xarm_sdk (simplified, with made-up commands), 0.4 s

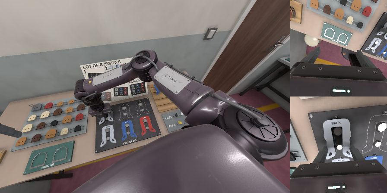R 498 40 33, 0 0 -100, -28 -96 0, 67. L 446 363 273, 0 0 -100, 0 -100 0, 110. Base. Head -31 53. Camera 120 -36 633, 51 -32 -80, -52 -85 0
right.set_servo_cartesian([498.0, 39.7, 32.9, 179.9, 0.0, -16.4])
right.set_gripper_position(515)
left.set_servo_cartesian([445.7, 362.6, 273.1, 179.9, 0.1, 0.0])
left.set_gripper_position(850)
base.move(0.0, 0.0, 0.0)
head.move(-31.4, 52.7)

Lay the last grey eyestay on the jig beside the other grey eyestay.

right.set_servo_cartesian([498.1, 36.9, 32.2, 180.0, 0.0, -16.4])
right.set_gripper_position(428)
left.set_servo_cartesian([445.6, 362.0, 273.3, 179.9, 0.1, 0.0])
base.move(0.0, -0.1, 0.0)
